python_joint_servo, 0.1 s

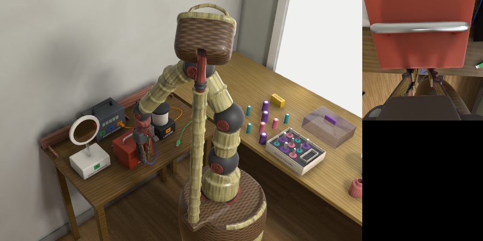R joints -24 -1 26 121 0 34 13, 390 163 840, 0 0 -100, 19 -98 0, 25. Torso joints 102. Base. Camera -783 827 2221, 61 -45 -65, -58 -81 2
arm.servo_j([-0.422, -0.020, 0.461, 2.114, 0.006, 0.586, 0.222])
arm.gripper.move(0.025)
torso.move(0.102)
base.move(0.000, 0.000, 0.000)

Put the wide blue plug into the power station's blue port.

arm.servo_j([-0.426, -0.085, 0.431, 2.140, 0.007, 0.629, 0.164])
arm.gripper.move(0.037)
